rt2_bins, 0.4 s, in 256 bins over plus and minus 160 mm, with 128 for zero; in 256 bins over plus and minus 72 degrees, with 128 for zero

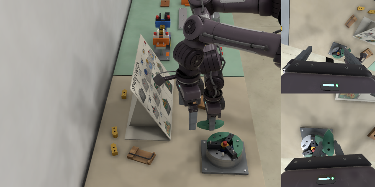R 357 -118 123, 0 0 -100, -12 -99 0, 37. L 506 80 367, 0 0 -100, 0 -100 0, 110. Base. Camera 757 979 1161, -10 -79 -61, -98 16 -5

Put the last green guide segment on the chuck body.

0 127 191 131 128 128 81 193 128 129 128 128 128 128 0 128 128 128
